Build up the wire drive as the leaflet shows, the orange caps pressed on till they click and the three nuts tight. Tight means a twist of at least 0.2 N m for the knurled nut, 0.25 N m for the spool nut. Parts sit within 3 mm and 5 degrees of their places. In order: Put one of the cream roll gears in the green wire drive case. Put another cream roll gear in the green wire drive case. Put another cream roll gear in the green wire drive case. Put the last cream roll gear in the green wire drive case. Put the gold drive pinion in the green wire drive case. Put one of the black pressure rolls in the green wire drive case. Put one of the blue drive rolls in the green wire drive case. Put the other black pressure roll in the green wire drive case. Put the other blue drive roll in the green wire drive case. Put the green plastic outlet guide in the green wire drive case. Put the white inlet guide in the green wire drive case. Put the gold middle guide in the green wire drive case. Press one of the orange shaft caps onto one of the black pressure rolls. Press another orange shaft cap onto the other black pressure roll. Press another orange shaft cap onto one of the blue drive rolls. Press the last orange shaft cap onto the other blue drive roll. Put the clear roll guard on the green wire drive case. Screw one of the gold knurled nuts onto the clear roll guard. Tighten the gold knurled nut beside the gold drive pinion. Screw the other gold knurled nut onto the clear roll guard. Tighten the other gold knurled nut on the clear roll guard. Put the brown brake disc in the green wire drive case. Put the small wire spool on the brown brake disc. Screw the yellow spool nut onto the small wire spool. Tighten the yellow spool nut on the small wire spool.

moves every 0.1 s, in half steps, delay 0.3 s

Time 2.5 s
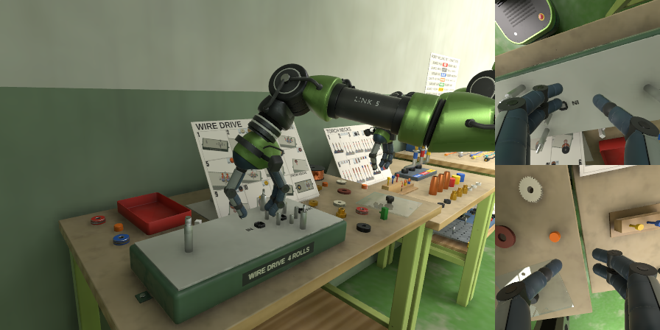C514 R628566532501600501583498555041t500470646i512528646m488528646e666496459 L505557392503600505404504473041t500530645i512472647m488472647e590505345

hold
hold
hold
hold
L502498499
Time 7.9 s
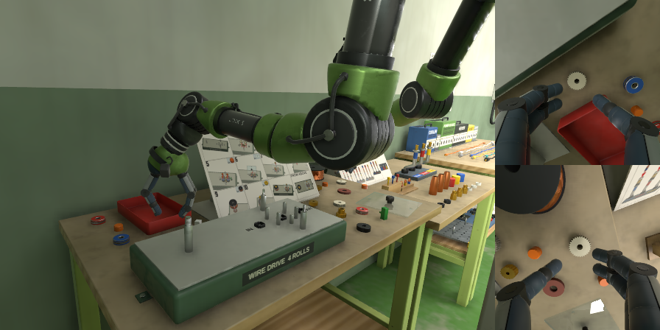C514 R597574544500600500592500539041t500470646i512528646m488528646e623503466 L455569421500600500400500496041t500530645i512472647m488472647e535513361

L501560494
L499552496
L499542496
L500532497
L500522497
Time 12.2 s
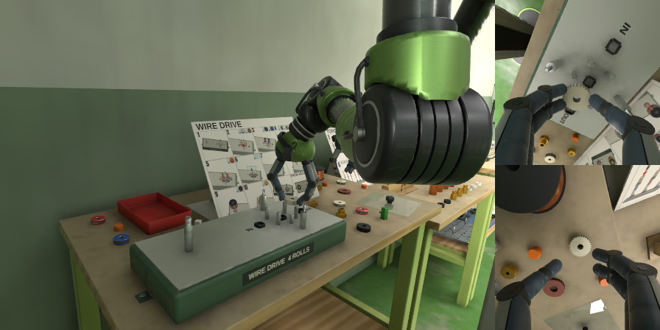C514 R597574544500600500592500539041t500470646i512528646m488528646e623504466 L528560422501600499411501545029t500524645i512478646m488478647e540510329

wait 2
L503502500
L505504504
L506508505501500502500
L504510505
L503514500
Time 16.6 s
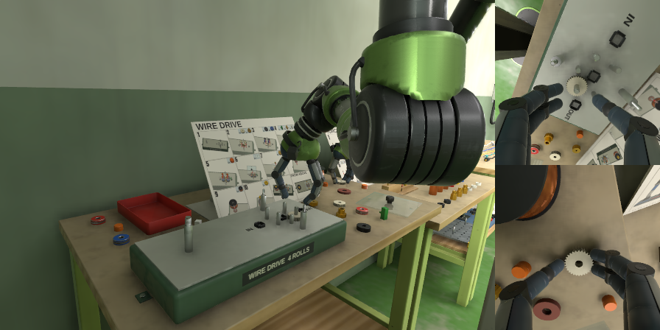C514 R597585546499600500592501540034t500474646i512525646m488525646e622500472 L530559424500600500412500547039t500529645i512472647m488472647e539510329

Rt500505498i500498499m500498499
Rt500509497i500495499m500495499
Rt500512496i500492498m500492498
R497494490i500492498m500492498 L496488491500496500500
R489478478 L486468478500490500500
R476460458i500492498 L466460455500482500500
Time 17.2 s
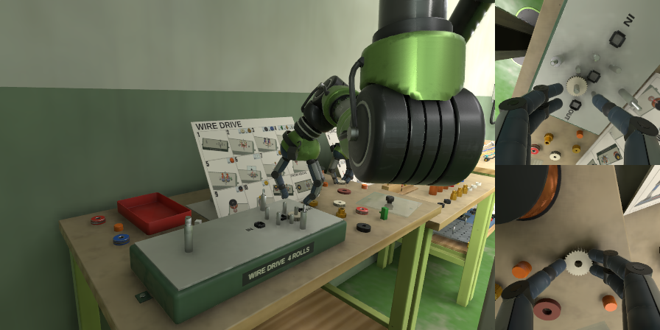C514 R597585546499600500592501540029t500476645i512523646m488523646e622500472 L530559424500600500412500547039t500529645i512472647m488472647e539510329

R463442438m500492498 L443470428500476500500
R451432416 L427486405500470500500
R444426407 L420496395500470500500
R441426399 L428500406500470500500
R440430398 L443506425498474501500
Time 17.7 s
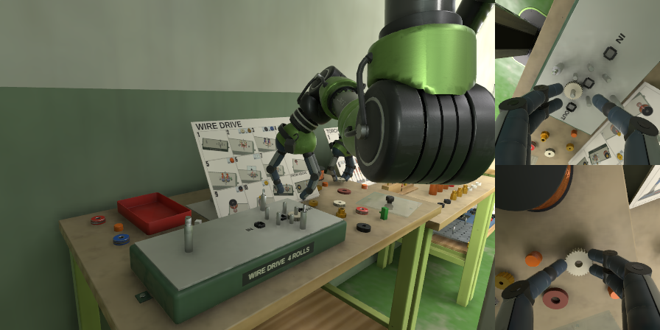C514 R594580541499600500592501540028t500477645i512522646m488523646e622504465 L525554418500600500408500539039t500529645i512472647m488472647e541508325

R437438394 L462508451498480501500
R434444394
R434452390
R431460387
R431470384
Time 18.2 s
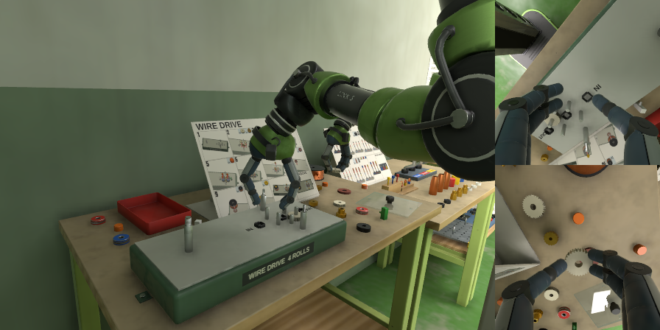C514 R581566521500600501592500540028t500477645i512522646m488523646e621511445 L511554401501600500402501520039t500529645i512472647m488472647e553503315

R431478384
R431484384
R429490383
R429496383
R429500383
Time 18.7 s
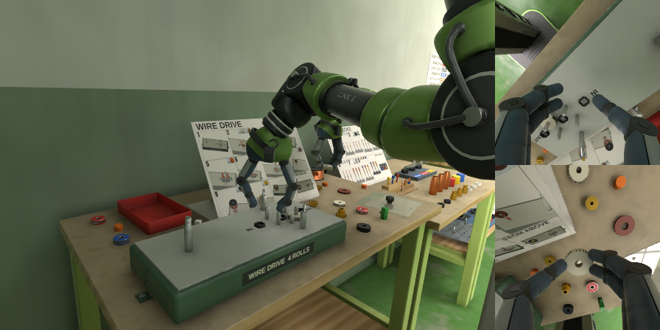C514 R567558498500600500592500540028t500477645i512522646m488523646e624513430 L510555400500600500402501518039t500529645i512472647m488472647e554503315

R429500383
R429500383
R430502382
R430502382
R429504383
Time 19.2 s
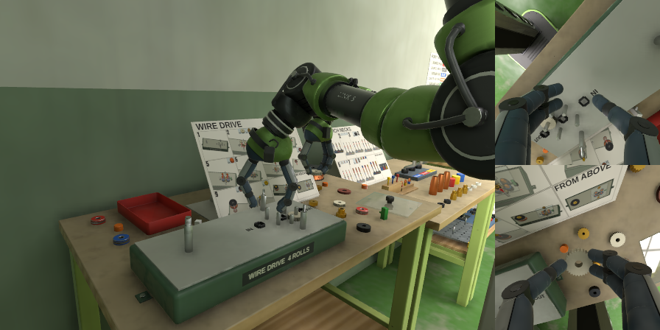C514 R551557475500600500592500540028t500477645i512522646m488523646e629513422 L510555400500600500402500518039t500529645i512472647m488472647e554503315

R429504383500500500500
R430506385
R431504389
R440506402500500500500
R452508421
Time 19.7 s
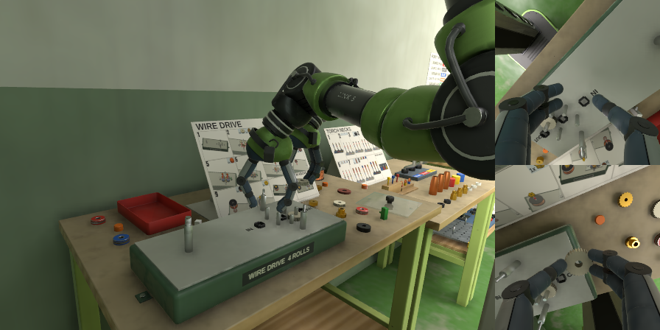C514 R536558451500600500592499540028t500477645i512522646m488523646e630513423 L510555400500600500402500518039t500529645i512472647m488472647e554503315

R469510446
R483506471500500500500
hold
hold
Rt500509498
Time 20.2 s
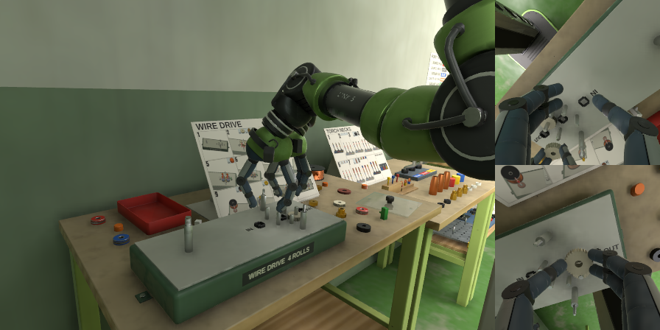C514 R524559432501600501592498540028t500477645i512522646m488523646e625513424 L510555400500600500402500518039t500529645i512472647m488472647e554503315

hold
hold
hold
R503500500
R504500502 L501500502
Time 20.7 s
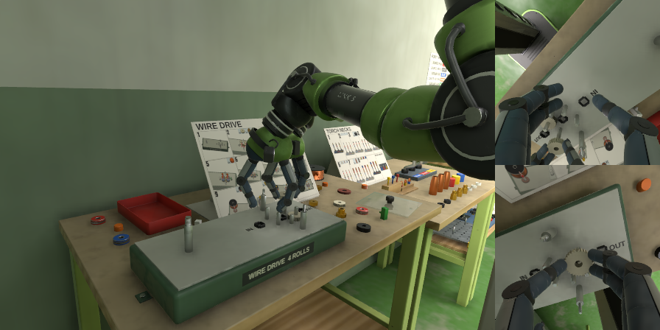C514 R523560430501600501592498540028t500477645i512522646m488522646e624513425 L510555400500600500402500518039t500529645i512472647m488472647e554503315

hold
R501500502
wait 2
L502498499
hold
R503502500
R503506500
R503510500
R503512500
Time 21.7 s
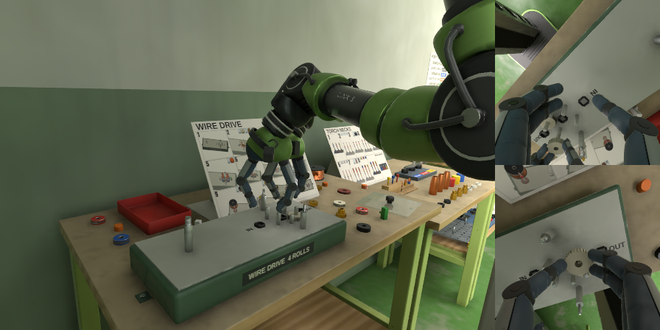C514 R523560431501600501592498540028t500477645i512522646m488522646e624513425 L510555400500600500402500518039t500529645i512472647m488472647e554503315

R502514499
R502514499
R502514499
R503514500
R503514500
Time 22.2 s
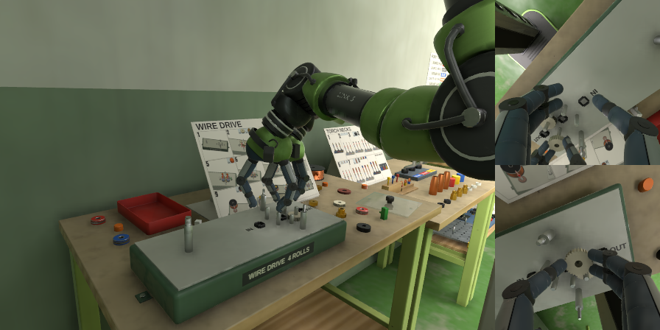C514 R523562431501600501592498540028t500477645i512522646m488522646e624513425 L510555400500600500402500518039t500529645i512472647m488472647e554503315

R502514499
R502514499
R502514499
R502514499
R502514499
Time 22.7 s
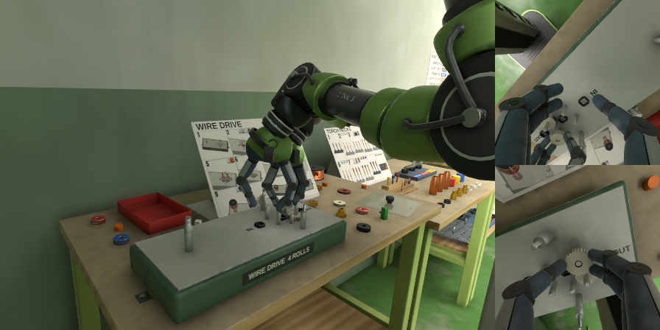C514 R524565431501600501592498540028t500477645i512522646m488522646e624513424 L510555400500600500402500518039t500529645i512472647m488472647e554503315

R502514499
R503514500
R503510500
hold
hold
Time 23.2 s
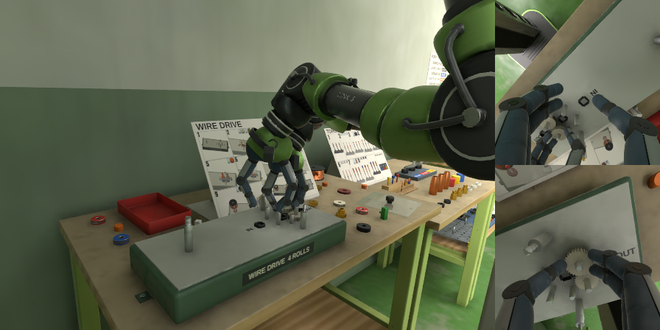C514 R523568431501600501592498540028t500477645i512522646m488522646e624513424 L510555400500600500402500518039t500529645i512472647m488472647e554503315

hold
Rt500506498i500494498m500494498 L484490492501492502500
R500498500t500502500i500498500m500498500 L465482484501482502500
Rt500499500i500501500m500501500 L442470474501472502500
R500492500498500501500t500498500i500503500m500503500 L427464467500466500500
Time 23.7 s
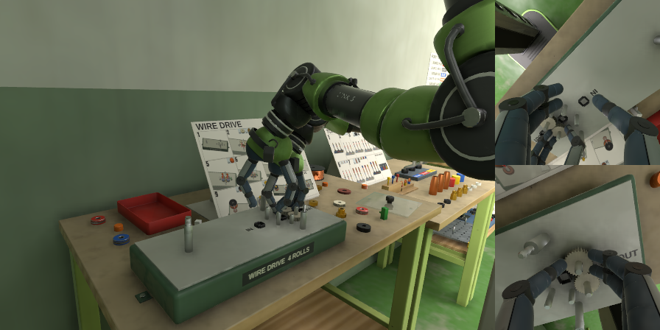C514 R524570431501600501592498540028t500477645i512522646m488522646e624513424 L510555400500600500402500518039t500529645i512472647m488472647e554503315

R502470499t500497500i500503500m500503500 L417458463500462500500
R504448505497500502500 L414456463500460500500
R517442529t500498500 L417458463498460501500
R532450561498502501500i500501500 L423462465498464501500
R548460592500504500500t500499500i500501500m500501500 L438468472498470501500
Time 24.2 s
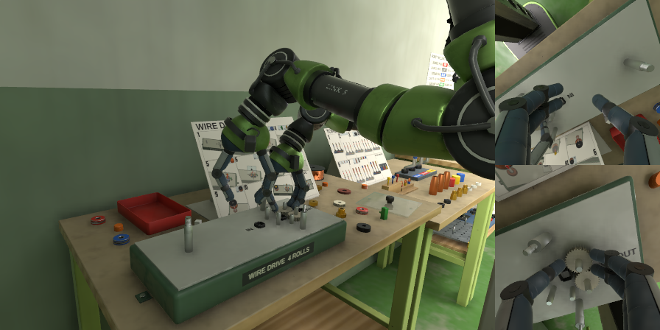C514 R523567431501600500592499540034t500474645i512525646m488525646e624513424 L496548394500600501400500497039t500529645i512472647m488472647e562505323

R558466609500506500500t500499500 L453474478498478501500
R565472619500506500500i500501500 L472484486498486501500
R567474625500506500500
R569476626502508499500 L498496497
R569478626502508499500
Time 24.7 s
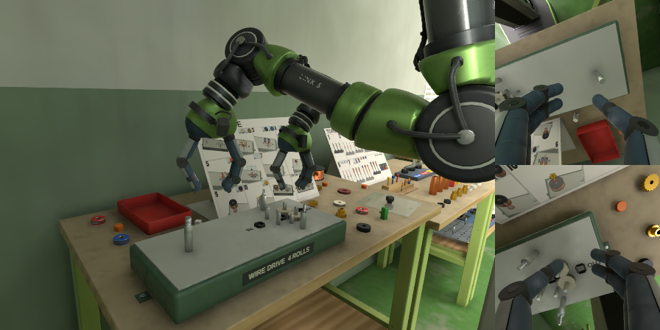C514 R531558446500600499593500538037t500472645i512526646m488526646e628514424 L482542388500600501403501475039t500529645i512472647m488472647e562509337

R567484627502510499500
R567488627502510499500
R567498627502510499500
R569504626502508499500
R567510627502508499500
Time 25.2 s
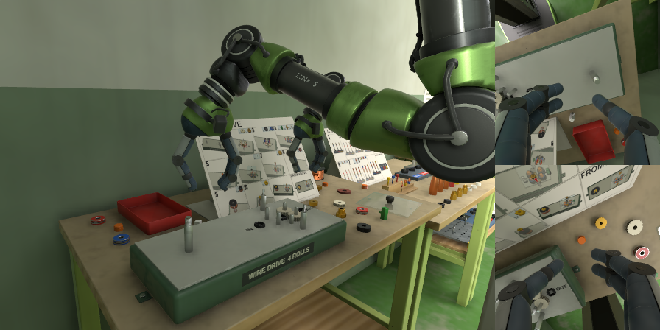C514 R545553472499600499595501532038t500472645i512527646m488527646e628514424 L481541388500600500404500473039t500529645i512472647m488472647e561510338

R569514626502508499500
R567516627502508499500
R567518627502508499500
R564520627502510499500
R557524625502514499500
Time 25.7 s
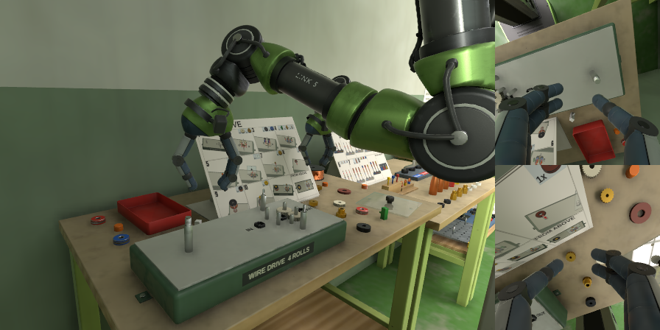C514 R559555499499600499596501527038t500472645i512527646m488527646e623513431 L481541388500600500404500473039t500529645i512472647m488472647e561510338

R533538619502518499500
R498554607502518499500
R461566580502516499500
R433570554503512500500
R425562527503510500500
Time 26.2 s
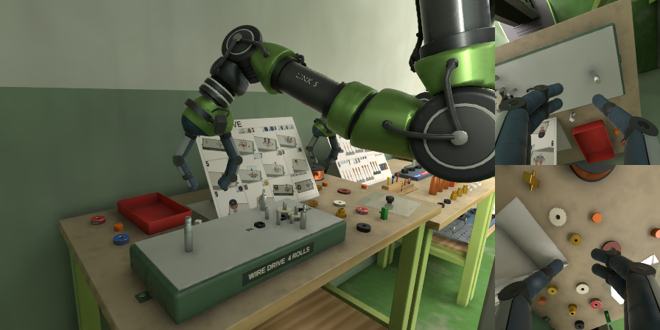C514 R570561525499600499598501518038t500472645i512527646m488527646e619510446 L481541388500600500404500473039t500529645i512472647m488472647e561510338

R434548513
R457528503
hold
hold
hold
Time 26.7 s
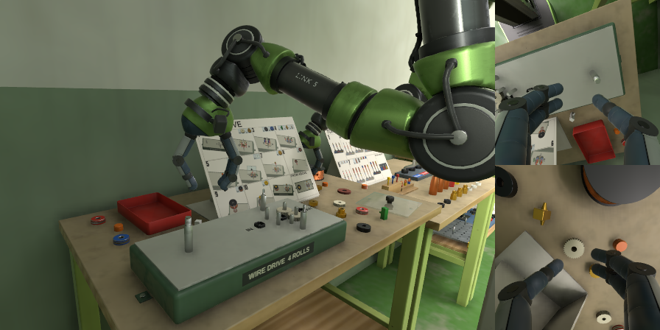C514 R558574535500600499600500510038t500472645i512527646m488527646e612506459 L481541388500600500404500473039t500529645i512472647m488472647e561510338

hold
hold
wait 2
R499498496
hold
hold
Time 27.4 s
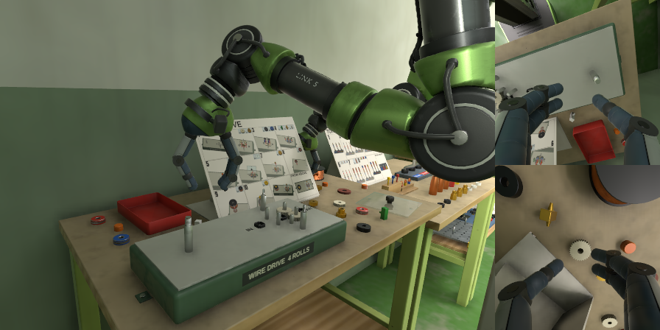C514 R556575535500600500600500510038t500472645i512527646m488527646e611505459 L481541388500600500404500473039t500529645i512472647m488472647e561510338

hold
R503518500t500498500i500502500m500502500
R504538502
R504550502502500499500
R504548502
R503538500
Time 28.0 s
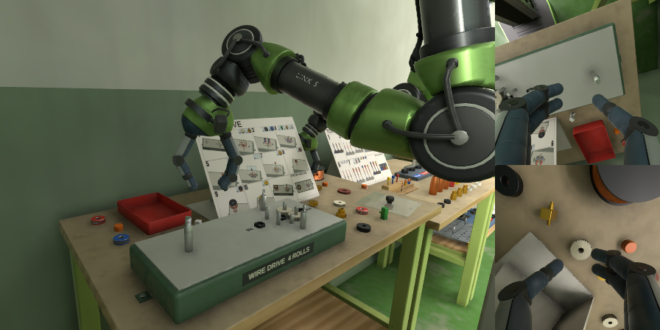C514 R556575534500600500600501510038t500472646i512527646m488527646e611505459 L481541388500600500404500473039t500529645i512472647m488472647e561510338

R503526498
R502514499
hold
hold
hold
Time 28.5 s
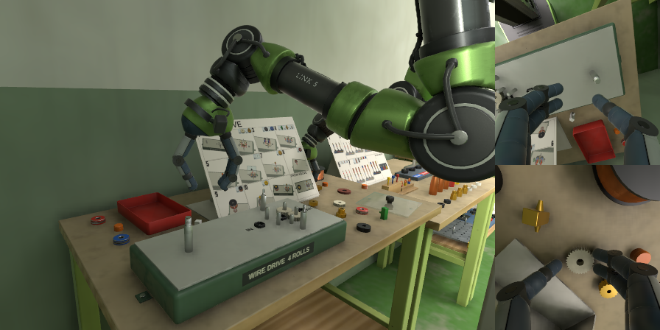C514 R557584535500600500600500510041t500470646i512528646m488528646e610504462 L481541388500600500404500473039t500529645i512472647m488472647e561510338

hold
Rt500505500i500495500m500495500
hold
hold
Rt500505500i500495500m500495500
Rt500505500i500495500m500496500
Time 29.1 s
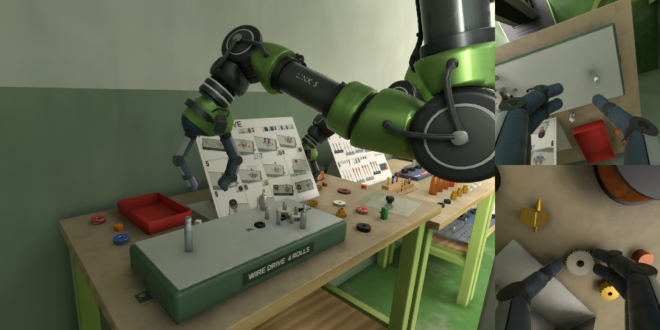C514 R557585535500600500600500510038t500472645i512527646m488527646e610504462 L481541388500600500404500473039t500529645i512472647m488472647e561510338

Rt500502500m500495500
Ri500499500m500499500
Rt500507498i500497499m500496499
Rt500511497i500494498m500494498
Rt500512496i500493498m500493498
R509492496t500512497i500492498m500492498
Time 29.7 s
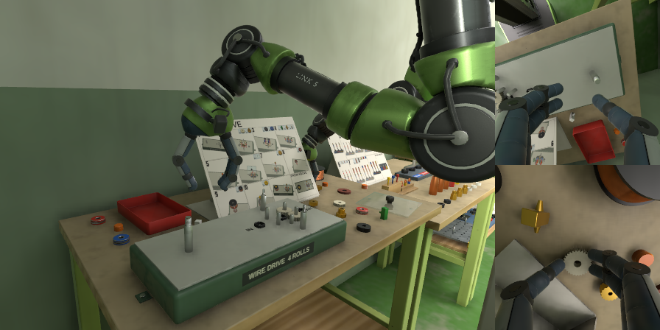C514 R556585535500600500600500510031t500474646i512522647m488522647e610504462 L481541388500600500404500473039t500529645i512472647m488472647e561510338

R520476493499498498500t500511497
R540454490499494498500
R562436483500490500500
R575424470500486500500
R572414453500482500500
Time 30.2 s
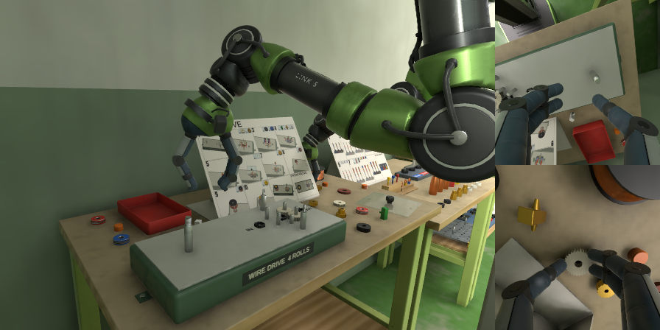C514 R558583535500600500599500510028t500477645i512522647m488522647e610504461 L481541388500600500404500473039t500529645i512472647m488472647e561510338

R552410433499480498500
R522414410497478500500
R492428393497476500500
R469444383497474500500
R457460377499472498500
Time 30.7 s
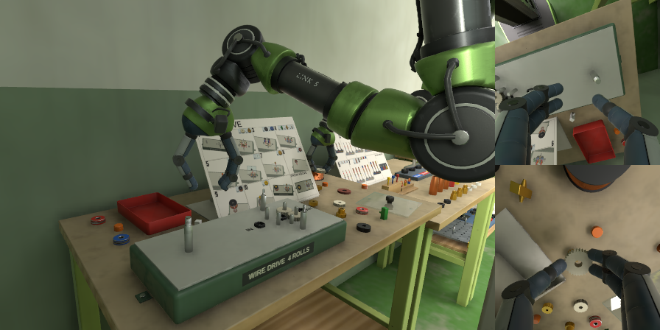C514 R571567526500600501598500521028t500477645i512522647m488522647e618509450 L481541388500600500404500473039t500529645i512472647m488472647e561510338

R450472375499470498500
R445480376500470500500
R443484375498470501500
R441488376498468501500
R440490375498466501500
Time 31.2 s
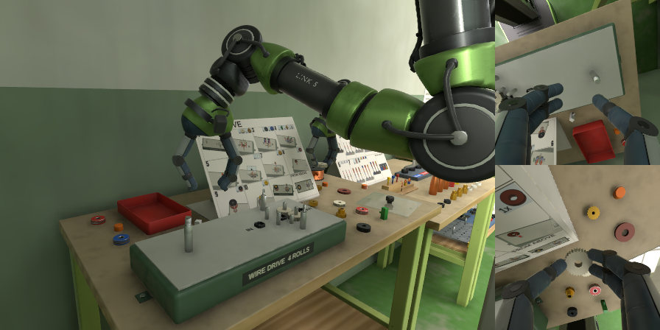C514 R564557503501600500592499540028t500477645i512522647m488522647e621513436 L481541388500600500404500473039t500529645i512472647m488472647e561510338

R441492376498464501500
R441494376498464501500
R439496378498464501500
R438498376498464501500
R440500375498464501500t500510497i500491497m500491497
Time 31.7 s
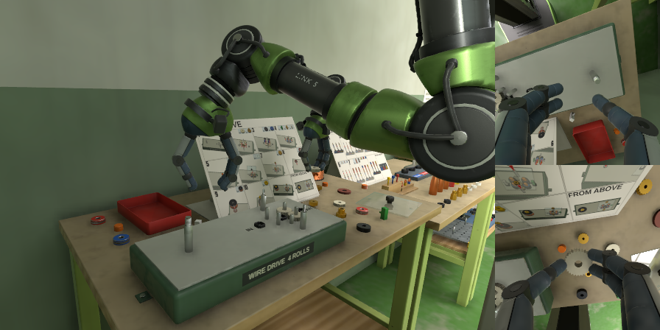C514 R551555477501600501580499560028t500477645i512522647m488522647e624513427 L481541388500600500404500473039t500529645i512472647m488472647e561510338

R441504376498464501500
R439508378498466501500
R439510378498466501500
R437512377498468501500
R437512377498468501500
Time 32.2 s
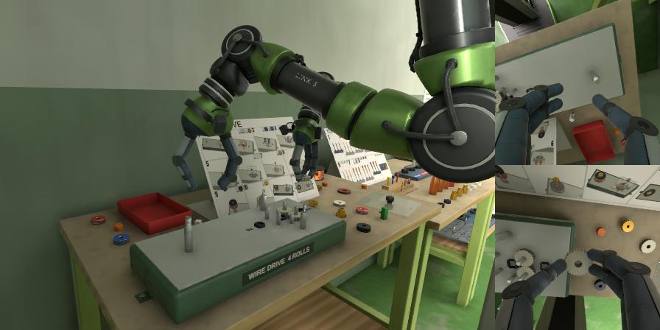C514 R538555452501600501562499579028t500477645i512522646m488522646e624513426 L481541388500600500404500473039t500529645i512472647m488472647e561510338

R439514380500470500500
R441514384500472500500
R450514398500476500500
R460514418500480500500
R473512445
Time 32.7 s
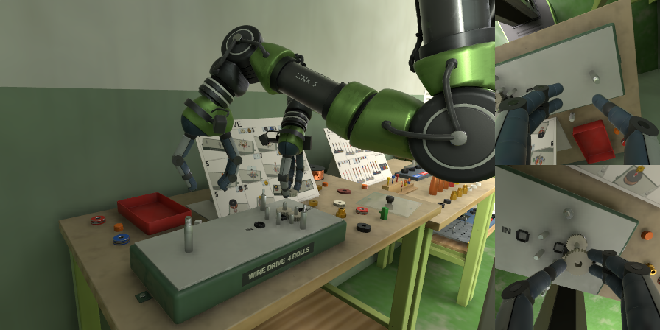C514 R525558427501600501542498591028t500477645i512522646m488522646e617513426 L481541388500600500404500473039t500529645i512472647m488472647e561510338

R487508470
R496504488498498501500
hold
hold
hold
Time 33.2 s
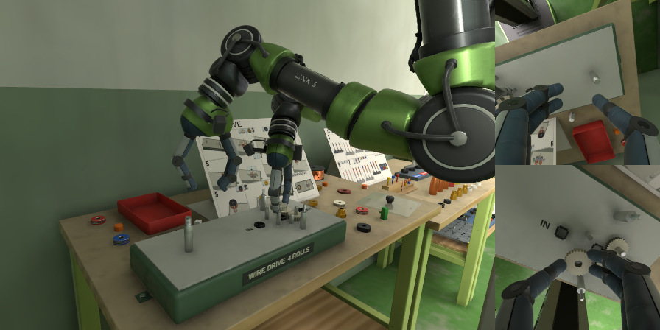C514 R518560414501600502532498595028t500477645i512522646m488522646e609512425 L481541388500600500404500473039t500529645i512472647m488472647e561510338

hold
hold
R504498499
R506498501
hold
R503500500
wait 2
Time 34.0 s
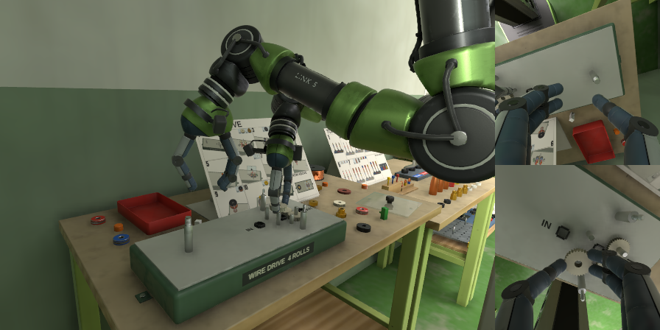C514 R517560414501600501532498595028t500477645i512522646m488522646e609512425 L481541388500600500404500473039t500529645i512472647m488472647e561510338

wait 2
R504502499501498502500
R504506499
R504510499
R504514499
R504514499
R503514500
